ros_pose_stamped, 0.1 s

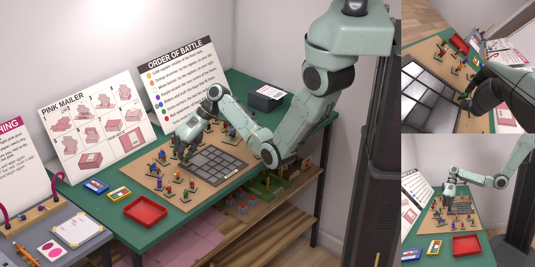R 523 -312 55, 20 -8 -98, 69 72 8, 7, tips 19 38 148, 21 75 150, 8 53 79, -13 50 71. Base. Camera 287 1518 1370, 8 -83 -55, -100 -9 -1
pose: {position: {x: 0.5233, y: -0.3118, z: 0.0555}, orientation: {x: 0.374, y: 0.921, z: -0.002, w: 0.108}}
gripper: {position: 0.0075}
thumb: {thumb_x: 0.0191, thumb_y: 0.0375, thumb_z: 0.1484}
index: {index_x: 0.0207, index_y: 0.0752, index_z: 0.1503}
middle: {middle_x: 0.0082, middle_y: 0.0530, middle_z: 0.0792}
ring: {ring_x: -0.0133, ring_y: 0.0495, ring_z: 0.0711}
base: {forward: 0.0000, left: 0.0000, turn_left: 0.000}

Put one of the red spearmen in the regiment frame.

pose: {position: {x: 0.5322, y: -0.3295, z: 0.0768}, orientation: {x: 0.411, y: 0.908, z: 0.004, w: 0.084}}
gripper: {position: 0.0089}
thumb: {thumb_x: 0.0192, thumb_y: 0.0368, thumb_z: 0.1485}
index: {index_x: 0.0202, index_y: 0.0758, index_z: 0.1503}
middle: {middle_x: 0.0082, middle_y: 0.0524, middle_z: 0.0832}
ring: {ring_x: -0.0133, ring_y: 0.0480, ring_z: 0.0781}
base: {forward: -0.0001, left: 0.0000, turn_left: 0.000}
